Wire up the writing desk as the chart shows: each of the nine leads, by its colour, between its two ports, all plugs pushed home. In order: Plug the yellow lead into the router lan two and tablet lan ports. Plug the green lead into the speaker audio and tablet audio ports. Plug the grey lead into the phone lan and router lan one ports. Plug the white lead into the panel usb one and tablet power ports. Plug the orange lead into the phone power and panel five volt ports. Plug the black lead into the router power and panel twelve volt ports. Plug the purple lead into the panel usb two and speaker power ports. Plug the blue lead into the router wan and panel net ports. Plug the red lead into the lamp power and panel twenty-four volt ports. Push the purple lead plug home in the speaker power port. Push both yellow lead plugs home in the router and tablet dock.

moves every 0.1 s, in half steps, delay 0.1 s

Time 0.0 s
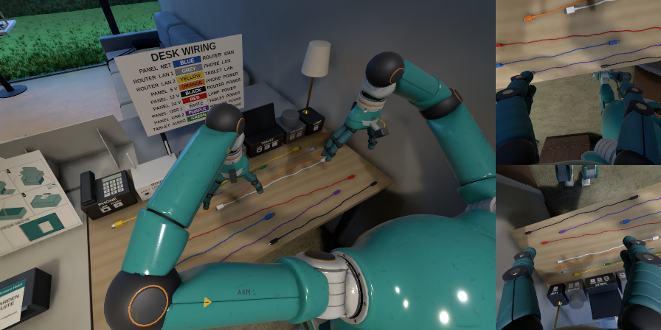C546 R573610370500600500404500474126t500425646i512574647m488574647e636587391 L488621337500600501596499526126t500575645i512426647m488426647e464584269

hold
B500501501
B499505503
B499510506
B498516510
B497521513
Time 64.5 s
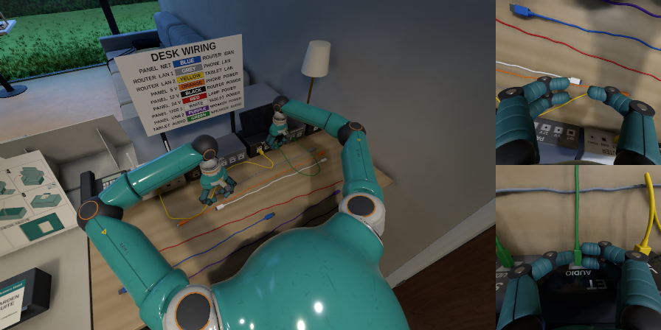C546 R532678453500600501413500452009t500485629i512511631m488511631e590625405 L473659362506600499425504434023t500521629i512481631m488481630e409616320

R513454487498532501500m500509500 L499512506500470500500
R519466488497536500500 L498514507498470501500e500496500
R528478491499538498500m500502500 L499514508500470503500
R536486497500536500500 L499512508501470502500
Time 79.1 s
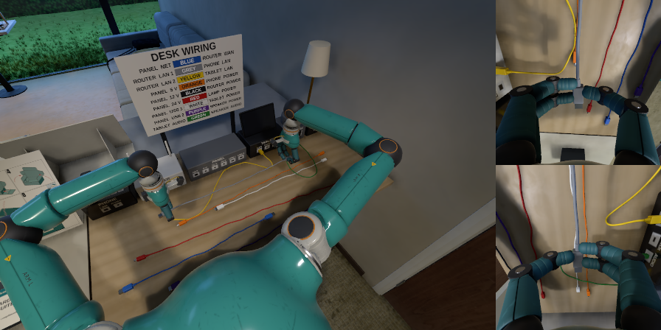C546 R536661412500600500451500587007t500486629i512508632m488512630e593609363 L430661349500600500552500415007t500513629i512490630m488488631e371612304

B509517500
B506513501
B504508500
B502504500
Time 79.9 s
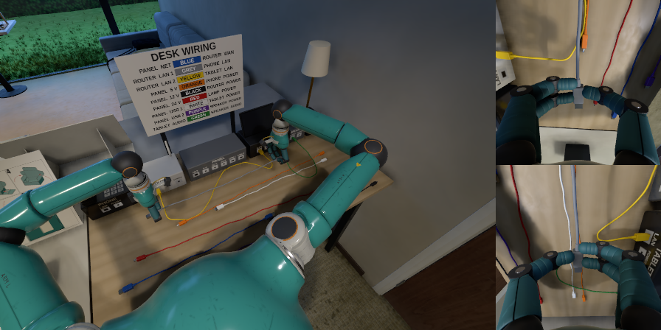C546 R528661412500600500451500587007t500486629i512508632m488512630e583609362 L421661348500600500552500415007t500513629i512490630m488488631e361612304

R483500495500494500500 L484502500500512500500
R469502489500486500500 L468504497500522500500
R449502484500478500500 L458504498500530500500
R436502479500474500500 L456504499500534500500
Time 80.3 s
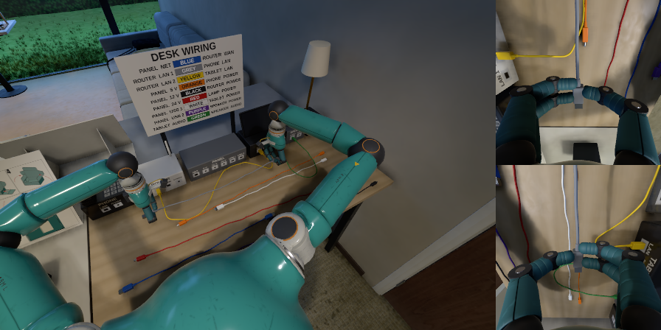C546 R523661410500600500445500584007t500486629i512508632m488512630e582610364 L417662348500600500543500410007t500513629i512490630m488488631e359613302

R427504476500470500500 L458504498501536502500
R425504475500468500500 L458506498501538502500
R422504475498468501500 L458506498501538502500
R422504475498468501500 L456506499498536501500
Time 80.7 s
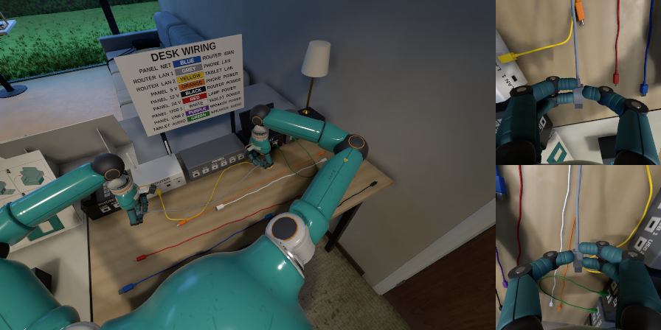C546 R507662405500600500428500569007t500486629i512508632m488512630e575613371 L407663347500600500516500401007t500513629i512490630m488488631e355615296

R421504473500466500500 L456504499498536501500
R422504475500466500500e441508538 L458504498501536502500
R422504475500468503500 L456504496501538502500
R422504475500468503500 L456504496501538502500
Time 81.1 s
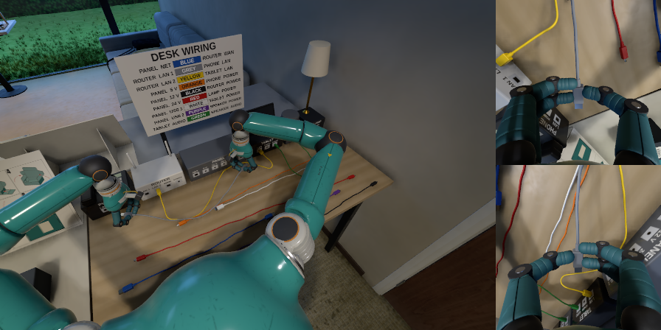C546 R490663399500600500413500549007t500486629i512508632m488512630e563616381 L398663347499600500488500401007t500513629i512490630m488488631e351617291

R423504474500468500500 L458506498500536500500
R422504475500468500500 L456504499500536500500
R421504473500466500500 L456506499501538502500
R422504475500466500500 L458504498501538502500e491500476
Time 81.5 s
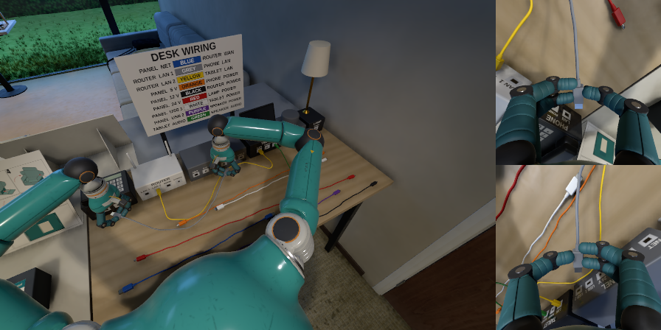C546 R473664394500600500403500526007t500486629i512508632m488512630e548619387 L388665347499600500461500408007t500513629i512490630m488488631e348619285

R423504474500468500500e426504515 L458504498501536502500e493496478
R423504474500468500500 L458506498501536502500
R422504475500468503500 L457510501501536502500
R422506475500468503500 L458514502500538500500
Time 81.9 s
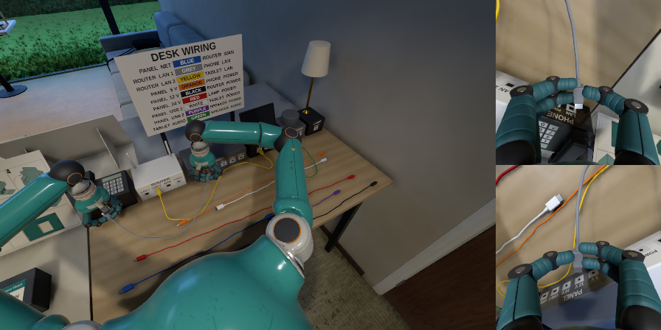C546 R456665388500600500400500501007t500486629i512508632m488512630e531620391 L379666346498600501437500422007t500514629i512490630m488488631e346619280

R422504475500468500500 L464518506500538500500
R423504474500466500500 L469526509501536502500
R423504474501466502500 L477532513501536502500
R423504474501468502500 L484536515501536502500
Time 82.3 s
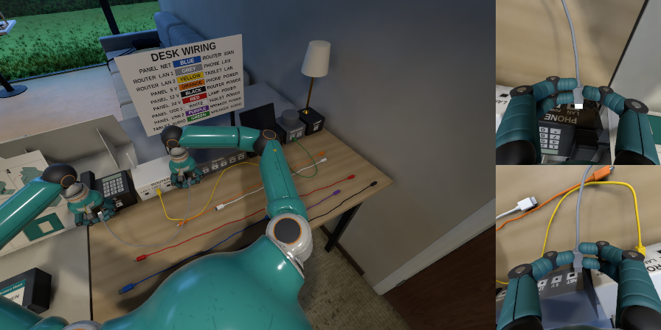C546 R439666382500600499403500476007t500486629i512508632m488512630e513622391 L371671348499600502418500443007t500514629i512491630m488488631e345622277

R426504477501470502500e428498483 L486542518501528502500
R433504479500472500500e437494481 L486544521501518502500e503516510
R448502482500480500500 L487534523500510500500
R462500487500488503500 L490520520
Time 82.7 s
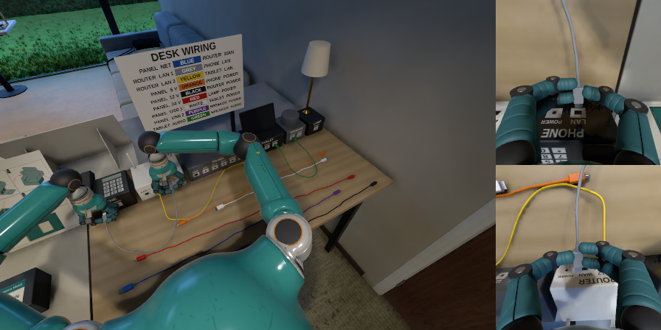C546 R423666377501600500410500456007t500486629i512508632m488512630e497622387 L368679352499600502409500459007t500513629i512491630m488488631e345626279

R479502493500494503500 L493512511
L498502504501500502500
R500500500
R500500500500500500500
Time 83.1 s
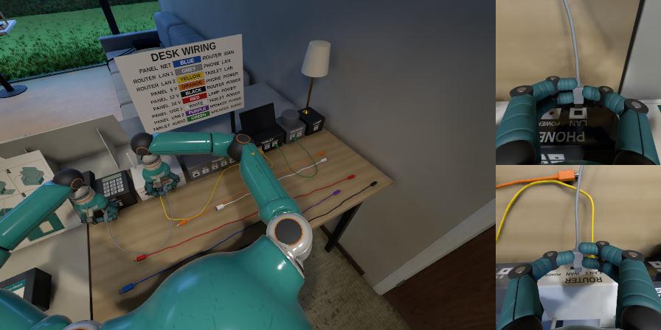C546 R419666376499600500412499452007t500486629i512508632m488512630e492622385 L367682354499600502409499460007t500514629i512491630m488488631e346627281

hold
R500500500
L499500506
L496500511499498498500
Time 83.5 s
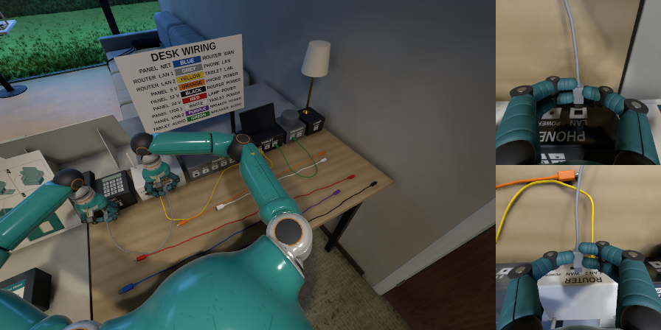C546 R419666376499600500412499452007t500486629i512508632m488512630e492622385 L367681354498600502409499459007t500514629i512491630m488488631e346627281

L494500512
L494500512
L494500512
L493500511
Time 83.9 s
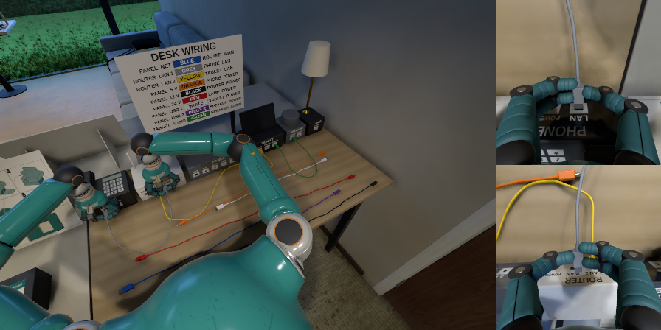C546 R419666376499600500412499452007t500486629i512508632m488512630e492622385 L366681357499600502409500459007t500513629i512491630m488488631e347627283

L495500507
hold
hold
hold
L495500509
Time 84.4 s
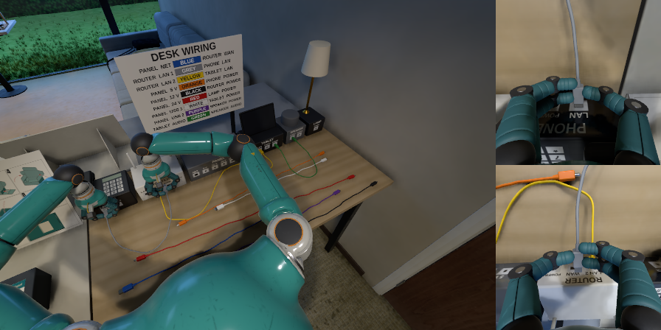C546 R419666376499600500412499452007t500486629i512508632m488512630e492622385 L366681358499600502409500459007t500513629i512491630m488488631e347628284

L491500515
L489500519
L488500520
L490502516
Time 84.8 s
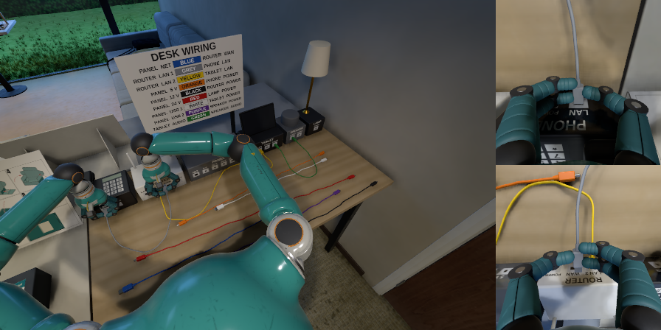C546 R419666376499600500412499452007t500486629i512508632m488512630e492622385 L365681359499600501409500459007t500513629i512491630m488488631e348628286

L493500513
L497500505
L500500500
hold
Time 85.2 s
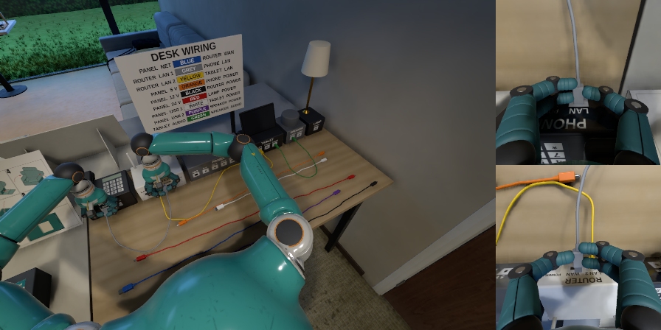C546 R419666376499600500412499452007t500486629i512508632m488512630e492622385 L365681360499600501409500459007t500513629i512491630m488488631e348628286

L498500504
L497502505
hold
hold
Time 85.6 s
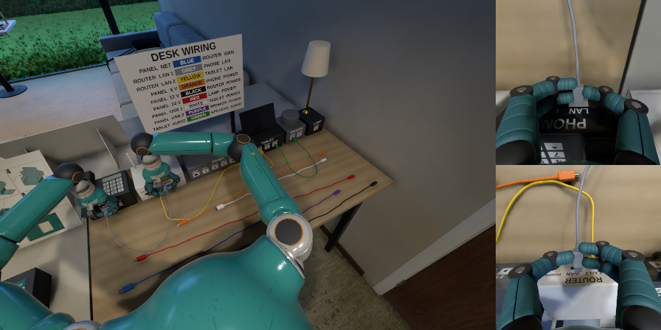C546 R419666376499600500412499452007t500486629i512508632m488512630e492622385 L365681360499600502409500459007t500513629i512491630m488488631e348628286

Lt500483488
Lt500488492i500508495m500511494
Lt500498498i500498499m500501498
Lt500506500i500491501m500494500
Lt500508501i500490501m500493500
Lt500508501i500490501m500493500
Lt500504501i500493501m500496500
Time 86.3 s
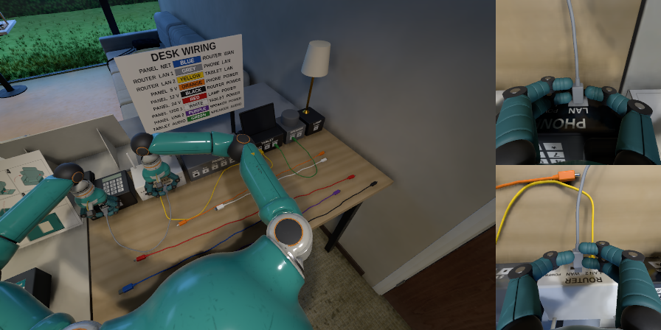C546 R419666376499600500412499452007t500486629i512508632m488512630e492622385 L364682360499600502409500459019t500519629i512483630m488482630e348628286

Lt500501500i500498500m500499500
L500496500t500499500i500501500
L502484499
R499500498 L502468496
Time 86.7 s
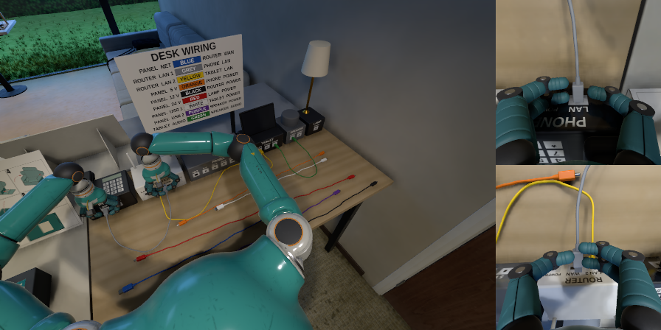C546 R419666376499600500412499452007t500486629i512508632m488512630e492622385 L364681360499600502409500459024t500521630i512480631m488480630e348628286

R487500490502498499500 L506450488500498500500
R474500480t500512493i500487491 L509438475500496500500
R457500465500498500500 L498434461500494500500e490462467
R447504458501496502500 L483436450500494500500
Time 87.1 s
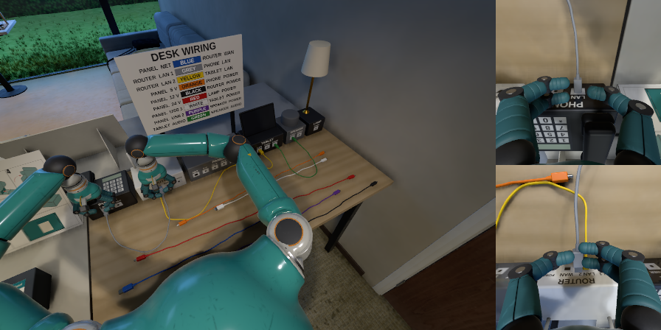C546 R416667373500600500413500451007t500486629i512508632m488512630e489622384 L365670356499600502410500457023t500520630i512480631m488480630e347624284

R441522467503496500500 L474448444499494498500
R443542486503496500500 L469460448499494498500
R459552506501496502500 L472474458
R478548520t500514492i500486490m500487492e485518491 L481480469498498501500
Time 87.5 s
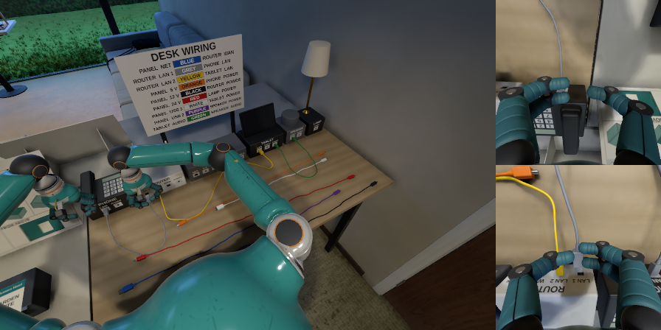C546 R403673368500600501414501448007t500486630i512508632m488512630e477624377 L359659345499600502412500453023t500520630i512480631m488480630e345618273

R487534525t500513493m500488493 L490488485498498501500
R490518520t500512493i500487491m500489493
R494510512
hold
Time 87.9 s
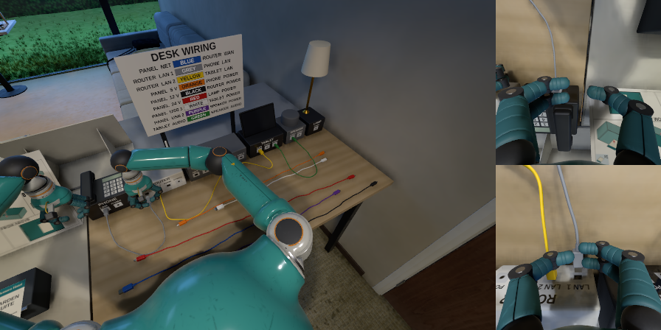C546 R401679372499600501415500448007t500486630i512508632m488512630e475627376 L358657342499600501412499452023t500520630i512480631m488480630e344616269

hold
hold
R498498504
R496498508502502499500
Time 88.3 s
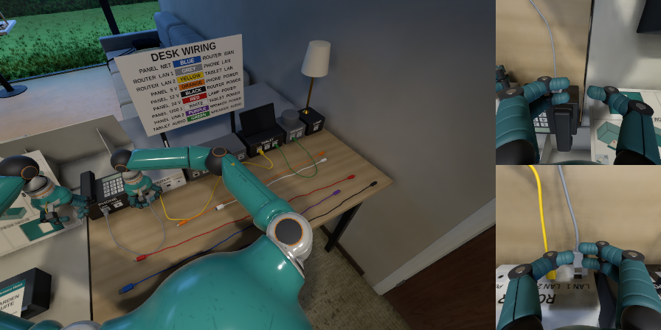C546 R400679373499600501415500448007t500486630i512508632m488512630e475628376 L358657342499600501412499452023t500520630i512480631m488480630e344616270

R495500509
R493500511
R491500512
R494500512
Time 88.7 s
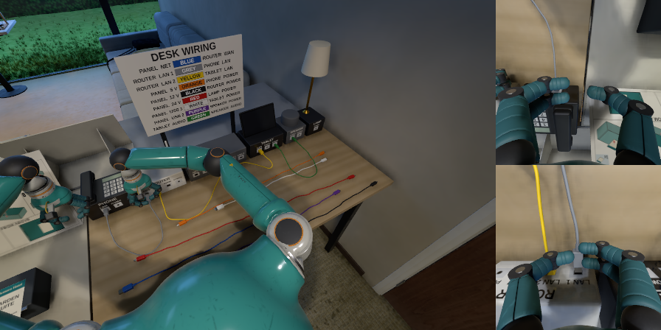C546 R399679375500600502414501449007t500486630i512508632m488512630e474627374 L358657342499600501412499452023t500520630i512480631m488480630e344616270

R496500508
Rt500513492m500488493
Rt500515491i500485490m500487493
Rt500516489i500484488m500486491
R498500504t500517489i500483488m500485491
R495500509
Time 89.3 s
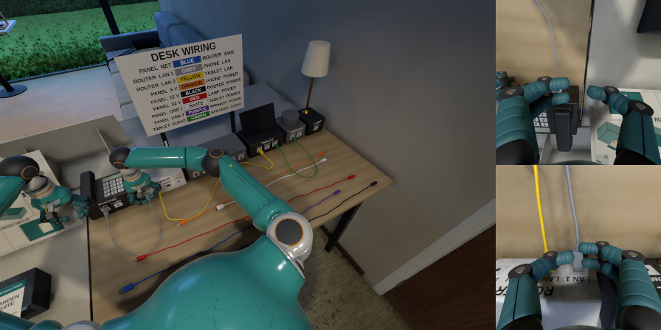C546 R398679376500600502414501449007t500486630i512508632m488512630e473627374 L358657342499600501412499452023t500520630i512480631m488480630e344616270

R492500516
R491500517
R489500521
hold
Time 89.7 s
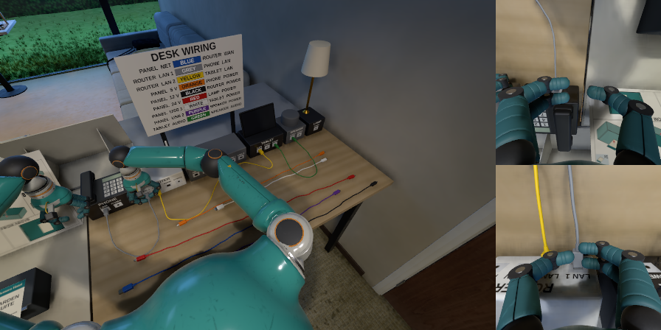C546 R398679377500600502414501449007t500486630i512508632m488512630e472627373 L358657342499600501412499452023t500520630i512480631m488480630e344616270

Rt500518487i500485489
R499500506
R503500498
R502500499
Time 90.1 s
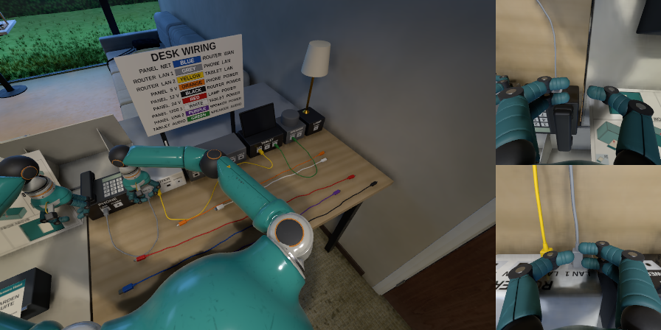C546 R397679378500600502414501449007t500486630i512508631m488511630e471627373 L358657342499600501412499452023t500520630i512480631m488480630e344616270

R500500503t500516488i500486490m500487492
Rt500515490i500487491m500488493
Rt500514491i500488492m500489494
Rt500515490i500487491m500488493
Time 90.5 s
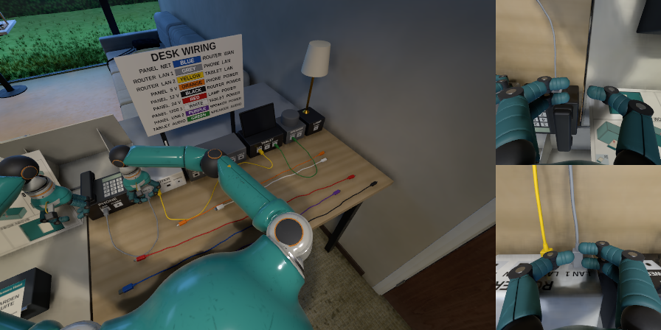C546 R397679378500600502414501449007t500486630i512508632m488512631e472627373 L358657342499600501412499452024t500521630i512480631m488480630e344616270

Rt500517488i500485490m500486492
Rt500514491i500488492m500489494 Lt500501500
Rt500505497i500496498m500496498
Rt500499500i500501500m500501500
Rt500498500i500502500m500502500
Rt500496500i500504500m500504500
Rt500495500i500505500m500504500
Rt500492500i500512499m500508500
R498502501i500512499m500505500
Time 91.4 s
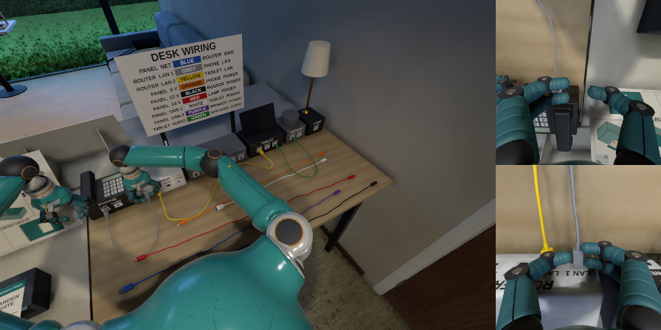C546 R397679378500600502414501449016t500481630i512512632m488516631e472627373 L358657342499600501412499452024t500521630i512480631m488480630e344616270

Rt500498500m500503500
Ri500502500
R501498502 L501500502
R502482499i500497500 L509502505500494500500
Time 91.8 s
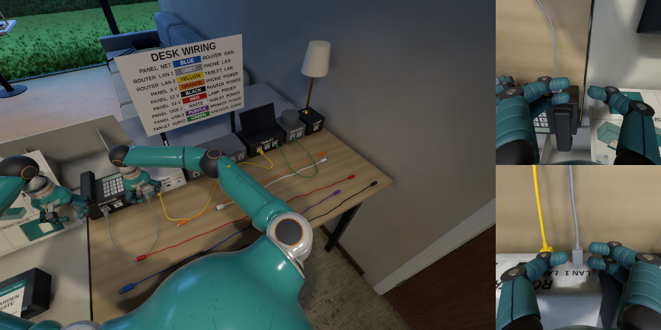C546 R397679378500600502414501449026t500478629i512522631m488520631e471627373 L358657342499600501412499452024t500521630i512480631m488480630e344616270

R505462493500502500500i500498500 L519506511500486500500
R522444486500510500500t500501500 L528508516500480500500
R542440485500518500500e538466526 L535508518500478500500
R567460508500524500500e563476542 L537510522500476500500
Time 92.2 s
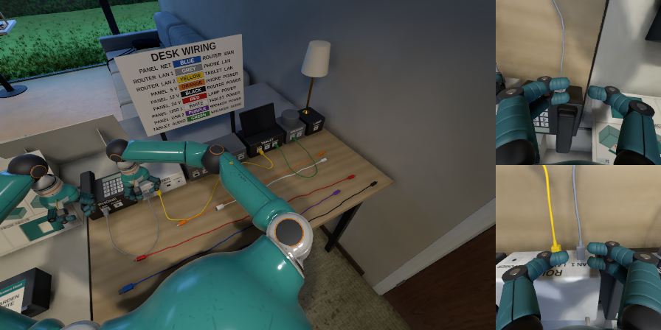C546 R400670376500600502412501453024t500478630i512520631m488520631e473624374 L362658345498600501418499442024t500521630i512480631m488480630e344617272

R592486532499528498500t500501500e584494551 L539510523500474500500
R601500545497530500500 L539510523499474498500
R601500545498530501500 L539510523500474497500
R600502543499530498500 L539512520500474500500
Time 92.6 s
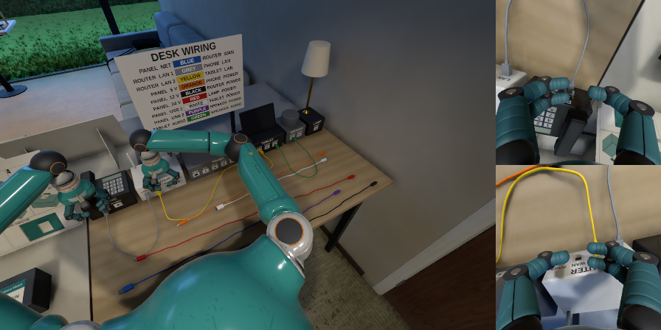C546 R420666383500600502404500473023t500479630i512519631m488520631e491621384 L371661350499600500431499428024t500521630i512480631m488480630e346617279

R599500542499530498500 L538510519500474500500
R600500543499532498500e594496520 L537510522500474500500
R601500545499532498500e597494513 L537510522500474500500
R600498543499530498500e596494506 L537510522500474500500
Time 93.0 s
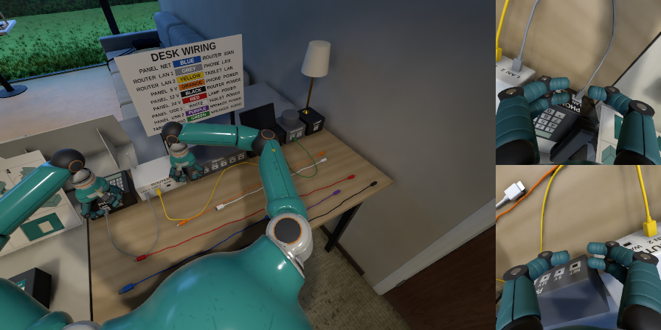C546 R442667393501600502400501496023t500479630i512519631m488520631e512622391 L379663354498600500446499416024t500521630i512480631m488480630e349618286

R597498543500530500500 L537508522500474500500
R593500541502528499500 L537510522500474500500
R585500537500526497500 L537510522500476500500
R569500530499520498500 L533510520500482500500
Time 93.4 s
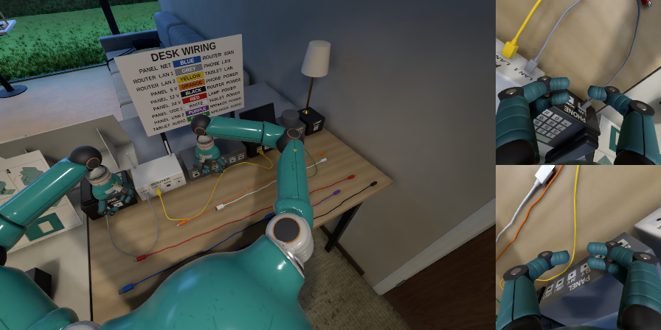C546 R463666402501600502402501518023t500479630i512519631m488520631e533621391 L387665359498600500464499407024t500521630i512480631m488480630e352620293

R551500523500512500500 L527508515502488499500e512496519
R528500513500506500500 L515504509502492499500
R508500504
hold
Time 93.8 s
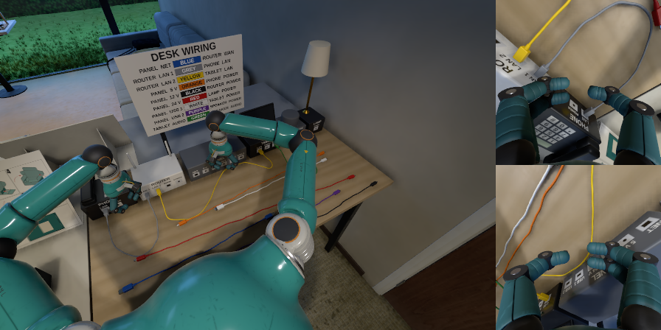C546 R472666406501600502403500526023t500479630i512519631m488520631e543621389 L392666362498600500472500404024t500521630i512480631m488480630e355619297

hold
hold
B497496500
B492490500
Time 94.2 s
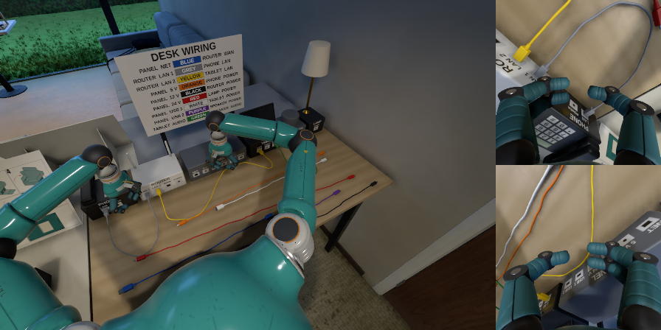C546 R472666406501600502403501526023t500479630i512519631m488520631e543621389 L392666362498600500472500404024t500521630i512480631m488480630e355619297

B486483500
B481477500
B476472500
B473469500
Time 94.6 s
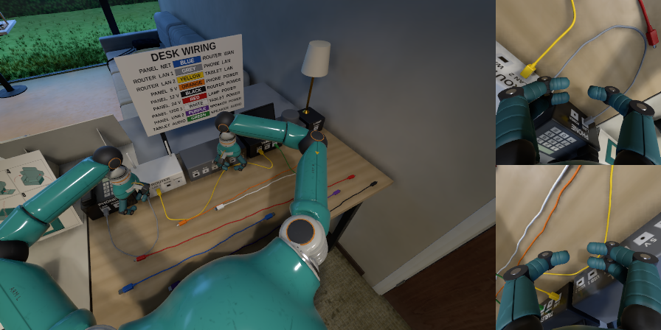C546 R482666404501600502403501526023t500479630i512519631m488520631e551621388 L402666360498600500472500404024t500521630i512480631m488480630e363619296

B472467500
B472466500
B473467500
B474470500
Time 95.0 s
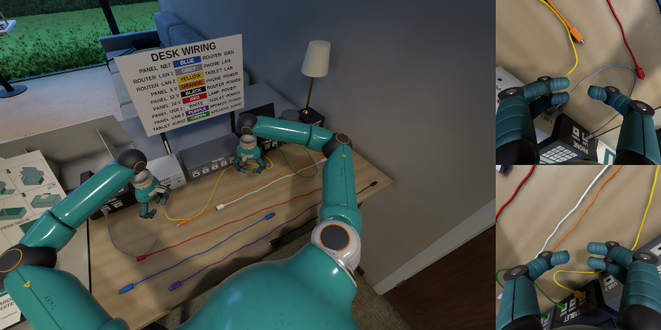C546 R501666400501600502403501526023t500479630i512519631m488520631e570621384 L421666356498600500472500404024t500521630i512480631m488480630e382619292

B477474500
B482478500
B487484500
B493491500
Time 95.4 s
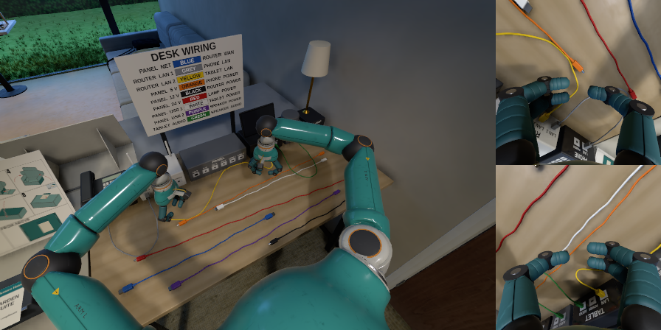C546 R516666398501600502403501526023t500479630i512519631m488520631e585621381 L435666353498600500472500404024t500521630i512480631m488480630e397619290

hold
hold
hold
hold
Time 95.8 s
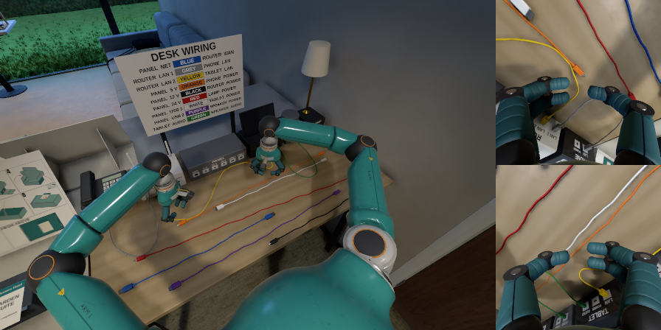C546 R517667398501600502403501526023t500479630i512519631m488520631e588621381 L436666353498600500472500404024t500521630i512480631m488480630e400619289

hold
R516500508500506500500i500499500m500499500 L509500505500494500500
R535500518500512500500t500503499i500497499m500497499 L521500511500486500500
R556500530500518500500t500501499i500499499m500499499 L535500518500480500500
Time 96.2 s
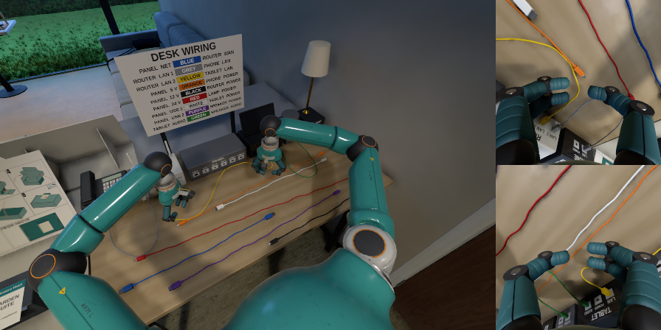C546 R519666399501600502404501529023t500479630i512519631m488519631e589621381 L438666354498600500475500403024t500521630i512480631m488480630e400619290

R571500538500522500500t500501500i500499500m500499500 L543500522500476500500
R581500545498526501500i500501500 L544500524499474498500
R589500549498528501500 L544500524499474498500
R592500550500530500500 L546500523500474500500
